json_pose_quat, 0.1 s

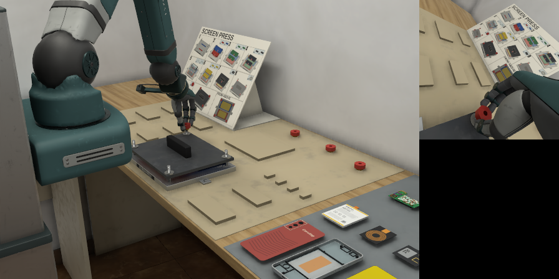R 474 320 71, 9 7 -99, 81 58 11, 21, tips 15 27 124, 24 64 125, 7 63 125. Base. Camera -200 -924 568, 48 80 -36, 85 -53 -3
{"arm": {"position": [0.474, 0.320, 0.071], "rotation": [0.024, 0.454, 0.889, 0.050], "gripper": 0.021, "thumb": [0.015, 0.027, 0.124], "index": [0.024, 0.064, 0.125], "middle": [0.007, 0.063, 0.125]}, "base": [0.000, 0.000, 0.000]}

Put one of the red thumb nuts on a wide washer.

{"arm": {"position": [0.474, 0.319, 0.062], "rotation": [0.026, 0.454, 0.889, 0.046], "gripper": 0.006, "thumb": [0.016, 0.038, 0.121], "index": [0.023, 0.059, 0.124], "middle": [0.006, 0.058, 0.123]}}
